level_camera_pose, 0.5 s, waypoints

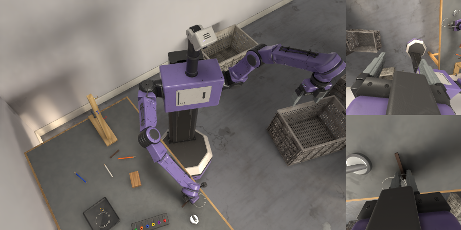R 87 1486 384, 0 100 0, -63 0 77, 19. L 552 862 631, 0 100 0, -99 0 -17, 94. Base. Camera 1503, 0 84 54, 100 1 0
R522871346500600500437500577019 L638716408500600500401500483094 B500500500

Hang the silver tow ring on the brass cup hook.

R521834345490599487424500565016
